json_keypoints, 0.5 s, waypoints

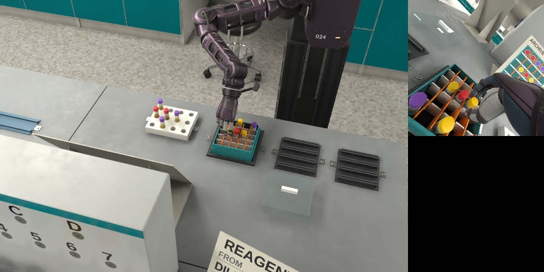R 487 -339 68, 2 0 -100, 98 -18 2, 27, tips 13 19 105, 20 59 105, 5 59 105, -9 34 53, -19 33 48. Base. Camera 1581 -300 1158, -69 -8 -72, -11 99 -1
{"arm": {"points": [484.8, -338.3, 187.9, 464.1, -334.5, 67.4, 510.6, -342.9, 68.4], "thumb": [12.6, 19.4, 104.6], "index": [20.2, 59.3, 105.3], "middle": [5.2, 59.2, 105.1], "ring": [-8.7, 34.2, 53.1], "little": [-18.6, 33.1, 47.6]}, "base": [0.0, 0.0, 0.000]}

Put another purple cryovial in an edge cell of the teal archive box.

{"arm": {"points": [464.6, -401.4, 216.5, 443.1, -395.6, 96.3, 488.7, -407.7, 96.8], "thumb": [12.1, 18.7, 104.6], "index": [20.2, 60.1, 105.4], "middle": [5.1, 59.6, 105.1], "ring": [-8.7, 34.1, 55.5], "little": [-18.0, 33.1, 49.6]}, "base": [0.1, -0.1, 0.000]}
